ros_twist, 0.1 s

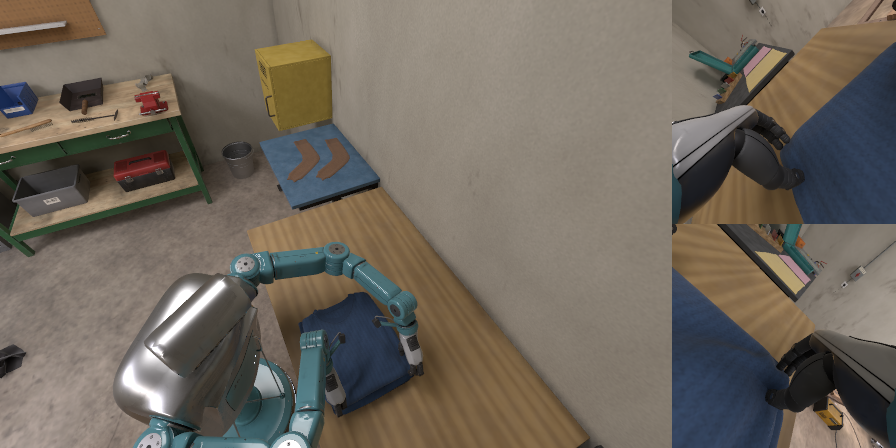R 454 -9 861, 0 -1 -100, 58 -81 1, 32, tips 15 22 124, 21 69 125, 4 70 125. L 658 139 862, 0 0 -100, -58 82 1, 44, tips 15 -17 125, 21 -77 126, 4 -76 125. Base. Camera 521 -241 1924, -15 65 -75, 98 20 -2

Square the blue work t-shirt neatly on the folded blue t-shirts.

right_twist: {linear: {x: 0.000, y: 0.001, z: 0.077}, angular: {x: 0.08, y: 0.07, z: 0.00}}
right_gripper: {position: 0.031}
right_thumb: {thumb_x: 0.000, thumb_y: 0.000, thumb_z: 0.000}
right_index: {index_x: 0.000, index_y: 0.000, index_z: 0.000}
right_middle: {middle_x: 0.000, middle_y: 0.000, middle_z: 0.000}
left_twist: {linear: {x: -0.005, y: -0.001, z: 0.062}, angular: {x: 0.07, y: 0.02, z: 0.01}}
left_gripper: {position: 0.041}
left_thumb: {thumb_x: 0.000, thumb_y: 0.000, thumb_z: 0.000}
left_index: {index_x: 0.000, index_y: 0.000, index_z: 0.000}
left_middle: {middle_x: 0.000, middle_y: 0.000, middle_z: 0.000}
cmd_vel: {linear: {x: 0.000, y: 0.000}, angular: {z: 0.00}}
